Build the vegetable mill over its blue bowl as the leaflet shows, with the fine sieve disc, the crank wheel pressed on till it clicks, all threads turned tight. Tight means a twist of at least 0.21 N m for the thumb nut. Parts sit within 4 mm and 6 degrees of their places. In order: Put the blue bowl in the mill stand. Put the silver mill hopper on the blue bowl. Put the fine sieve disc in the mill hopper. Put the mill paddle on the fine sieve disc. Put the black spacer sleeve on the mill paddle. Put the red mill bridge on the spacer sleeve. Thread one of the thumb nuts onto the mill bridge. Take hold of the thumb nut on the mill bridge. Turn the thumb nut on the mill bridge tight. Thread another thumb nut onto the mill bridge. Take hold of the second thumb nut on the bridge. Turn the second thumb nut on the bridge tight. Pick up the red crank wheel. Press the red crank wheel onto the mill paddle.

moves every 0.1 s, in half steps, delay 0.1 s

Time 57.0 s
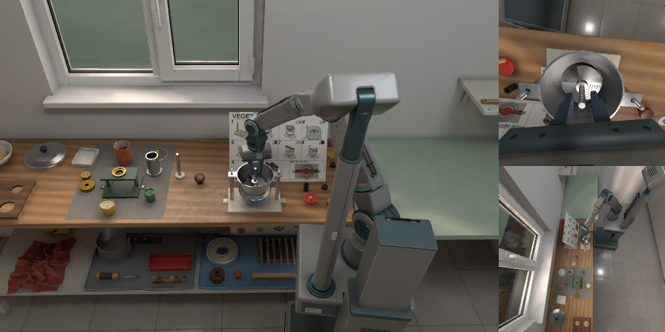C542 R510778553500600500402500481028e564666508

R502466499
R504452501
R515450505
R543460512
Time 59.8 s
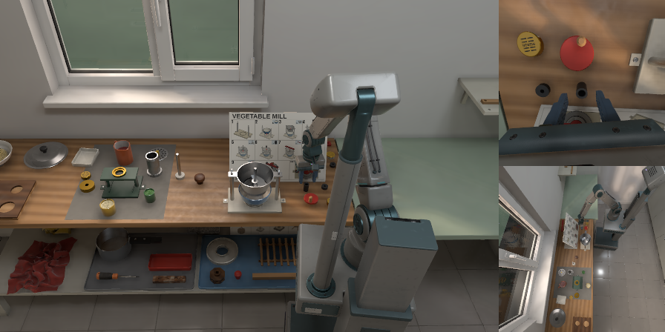C542 R566805569500600500401500485046e585672524

R500542500
R500528500502500499500
R502514499
hold
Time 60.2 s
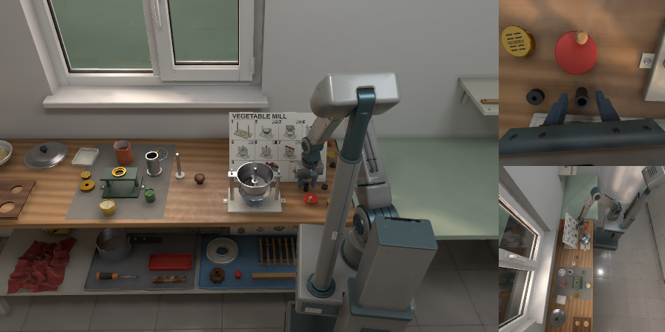C542 R566813569500600500401500484046e583678529

hold
R500500500500500500460
R500500500500500500460
R500500500500500500460
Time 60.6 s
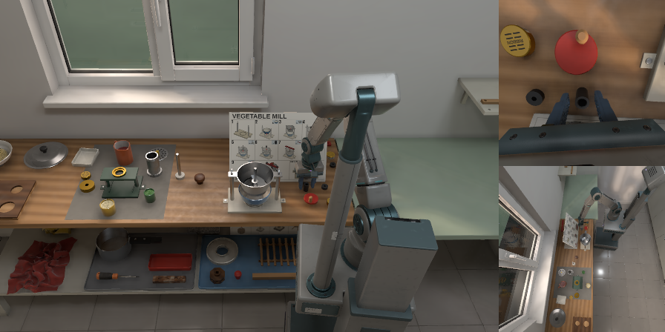C542 R566813569500600501401500484026e583678529

hold
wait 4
R500482500
R497462499
R490436501500506500500
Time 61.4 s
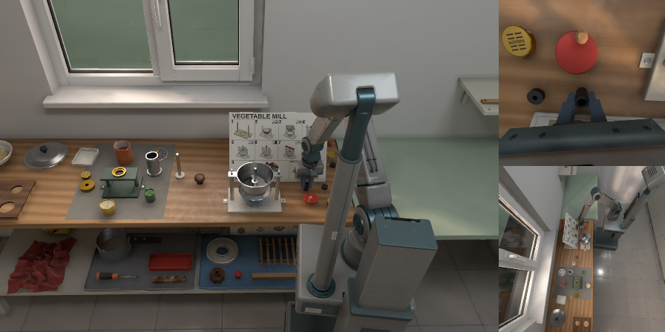C542 R566811570500600501401500484021e583677529

R478420504500510500500
R454410508500516500500
R433412509498520501500
R415420513498524501500
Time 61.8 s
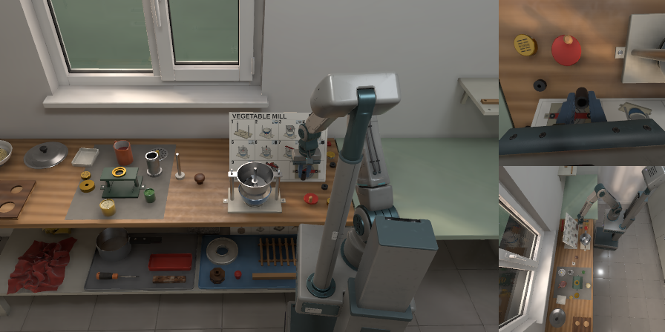C542 R560795570500600501400500493021e583669520

R409428513500526500500
R406432504500528500500
R404434494500528500500
R408434480500528500500
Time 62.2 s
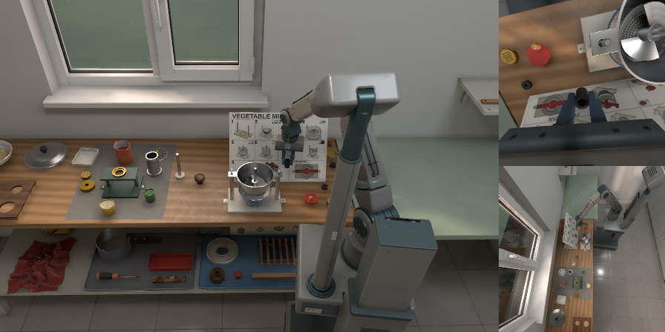C542 R541780572500600500401500512021e575666514

R412434468500528500500
R416434454500524500500
R419438446500522500500
R428450447500516500500
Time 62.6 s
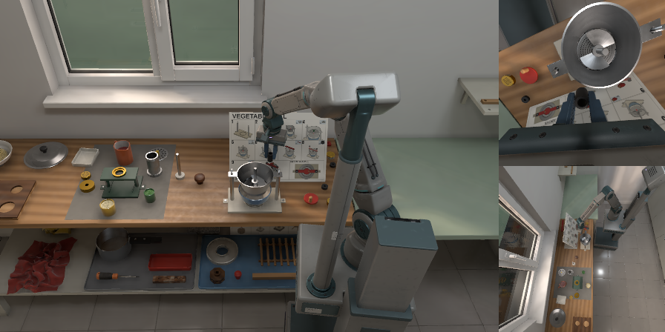C542 R523767565500600501404500530021e568663506

R440464451500510500500
R458486466
R476504479
R491510493
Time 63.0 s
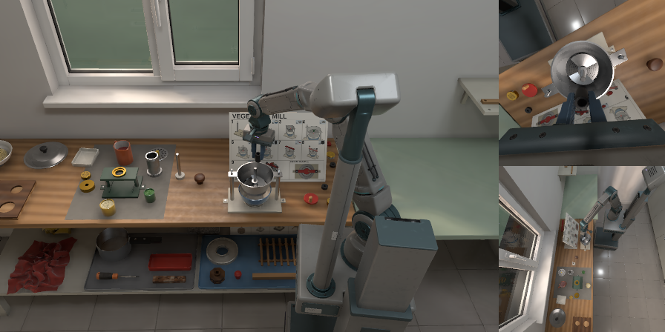C542 R512761557500600501407500536021e565661499

R497506499
R500500500
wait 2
R497508491
R494516483
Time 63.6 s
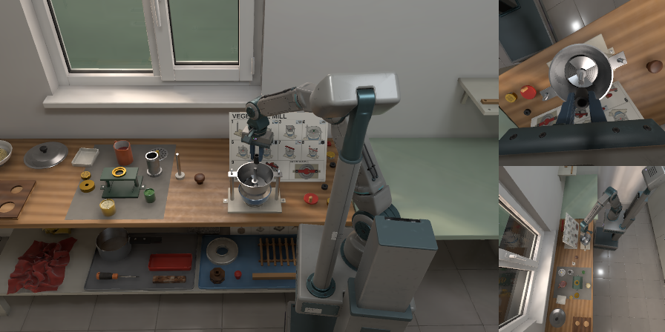C542 R512762556500600501407500536021e564661499

R494522483
R497522491
R499520498
R500520500
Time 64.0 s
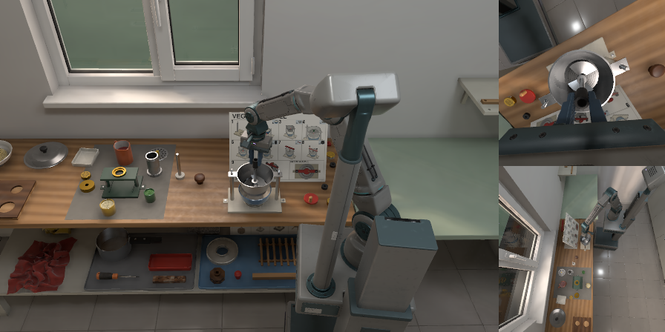C542 R510766553500600501407500536021e563662499

R502526499
R502536499
R500546500
R500548500
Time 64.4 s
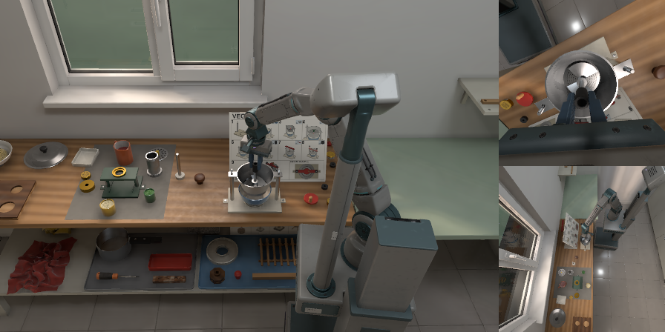C542 R510771553500600501407500536021e561663501

R501548502
R501544502
R502536499
R500522500
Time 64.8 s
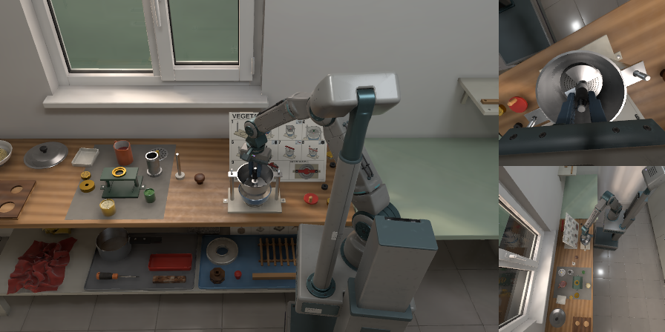C542 R510781553500600501407500536021e558667504

R500510500
hold
hold
R502502499500502500515
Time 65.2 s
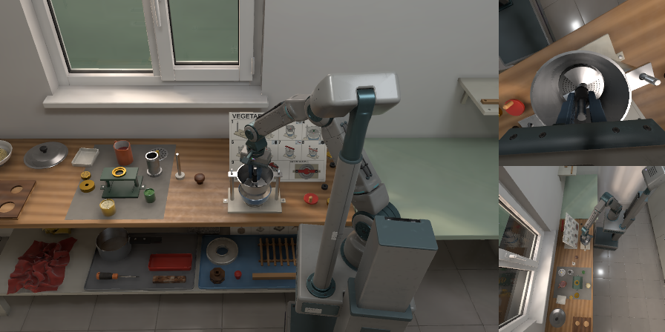C542 R510784553500600501407500535021e557668505

hold
R500500500500500500500
hold
hold
hold
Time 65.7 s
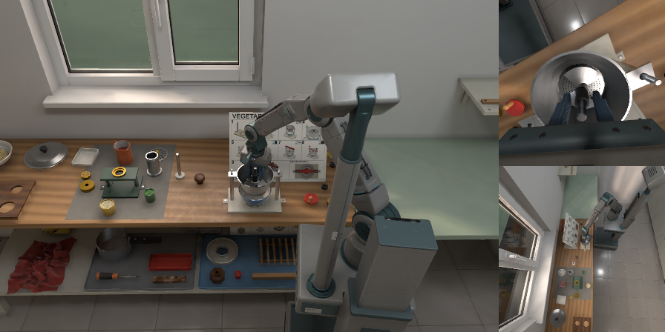C542 R510784553500600501407500536036e557668505

R500484500
R500464500
R500436500
R504420501
R521416505
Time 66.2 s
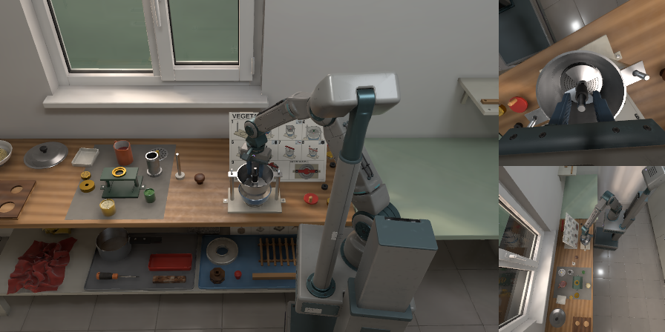C542 R510778553500600501407500536036e559666503

R543426512498502501503
R572448523496510501500
R594468530492518503500
R610486535491524503500
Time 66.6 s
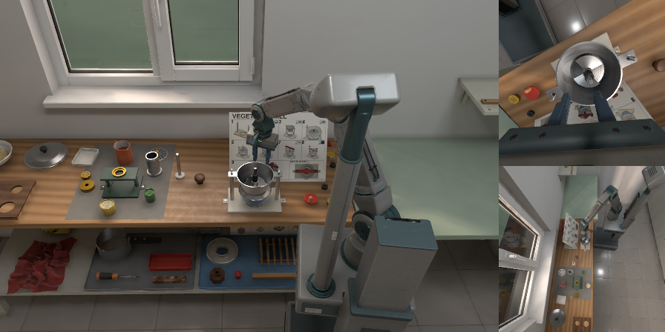C542 R518763556500600500408500538039e567659498

R618494534489528504505
R621500536487532507500
R620502538488534508503
R620502540488534508500
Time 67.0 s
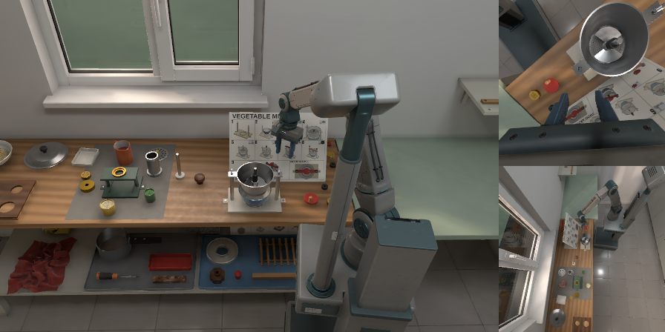C542 R541761563495600493417500555044e578657500

R618502541489536510504
R616504546487538511500
R614506551488540513504
R609506557490540514500
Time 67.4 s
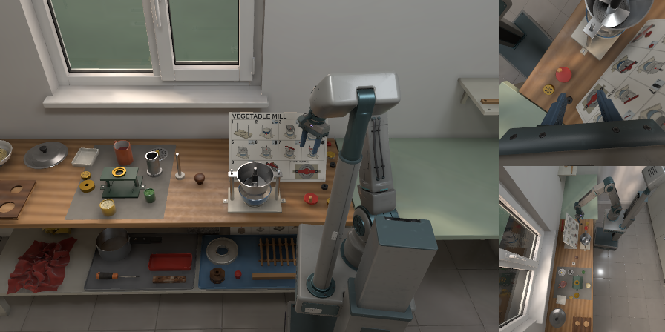C542 R566762571486598487433500575051e587657505

R607506562490542514504
R603508569492542513500
R598510578493542515503
R586512588495540517500
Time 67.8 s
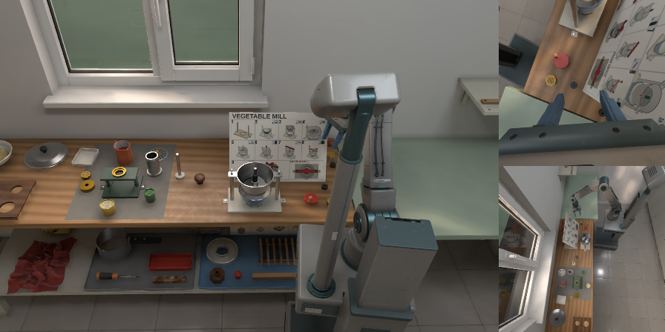C542 R587763583472595487458500591059e597663515

R577514598495540517504
R562520610497540516500
R548524617497538516500
R529536617500536517500
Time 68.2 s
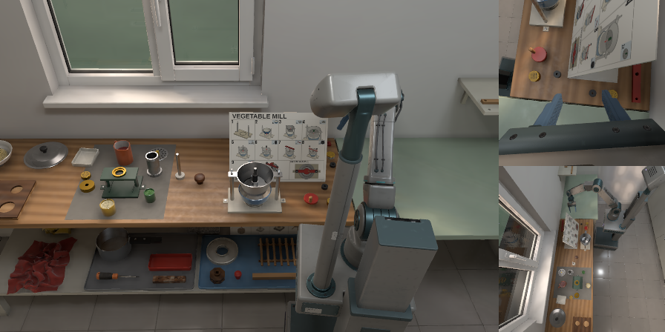C542 R604766602458591493485501599066e607676529

R511552615502536516505
R488570604503534514500
R471580591502530512500
R459580570501526510500
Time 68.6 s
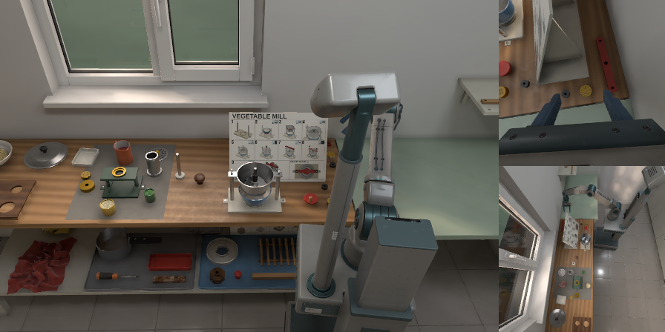C542 R607775625449586504509501600071e614697543

R457574551503520508500
R453568536504514505500
R452566527503510503500
R453564523
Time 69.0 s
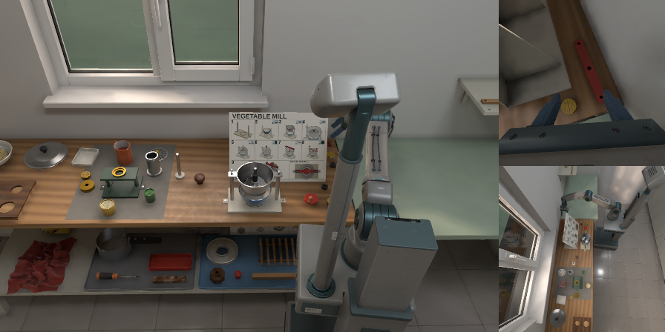C542 R600791636445583513523501597071e613711549

R458558519
R467546514
R478530510
R489514504
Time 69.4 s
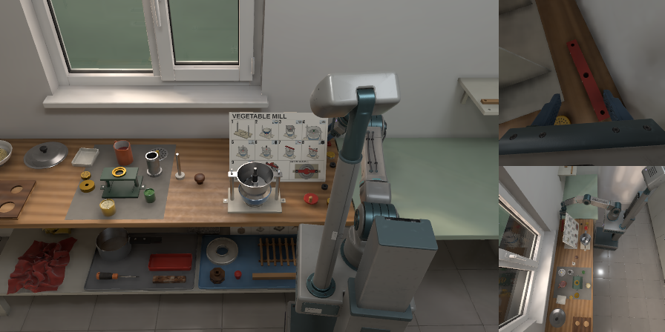C542 R591803640445582514525501597071e609721552

hold
hold
hold
hold
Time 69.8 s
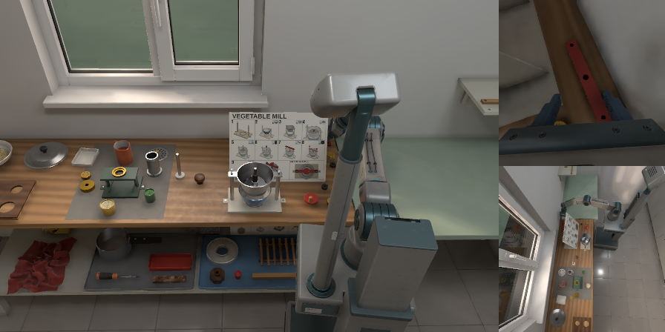C542 R590804641445582515526500597071e609723552

R491514505
R481530511
R471546513
R470548511
